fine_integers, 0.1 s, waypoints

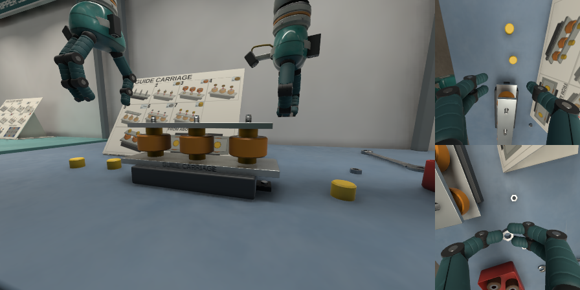R 516 -19 112, 7 -2 -100, 98 -19 7, 9, tips 0 -15 129, 12 8 131, -12 13 131. L 425 320 154, 1 0 -100, 100 -2 1, 65, tips 0 42 146, 12 -41 147, -12 -41 147. Base. Camera 182 25 101, 95 27 -14, 27 -96 0
51593,-1891,11222,23832,19575,597,852,0,-1520,12918,1151,779,13097,-1151,1306,13079,42543,31964,15378,22403,21971,105,6539,0,4160,14552,1151,-4089,14684,-1152,-4088,14670,0,0,0

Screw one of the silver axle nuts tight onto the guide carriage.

47824,4230,12462,20675,23051,832,0,0,-1314,12903,1152,482,12943,-1151,1046,12922,42487,31947,15375,22396,21963,-68,6574,0,4128,14558,1152,-4155,14684,-1151,-4153,14671,3,42,-2
